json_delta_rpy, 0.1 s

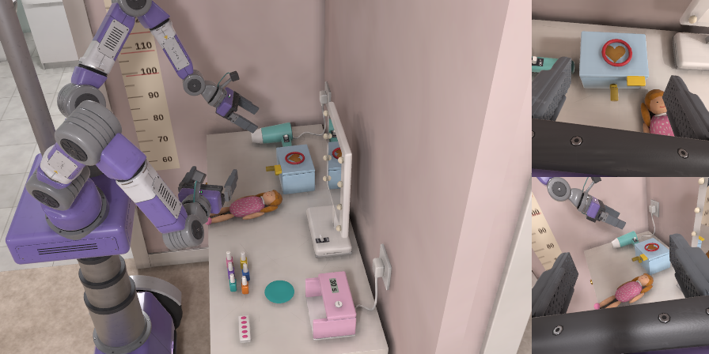R 391 -150 399, 31 95 -7, 95 -31 2, 94. L 511 301 261, 77 -7 -63, -11 -99 -3, 94. Camera 464 -1297 1290, 4 78 -62, 99 -9 -5

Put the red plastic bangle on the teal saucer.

{"left": {"position": {"x": 16.0, "y": -2.1, "z": -9.6}, "rotation": {"roll": -0.7, "pitch": 3.3, "yaw": 2.1}}}
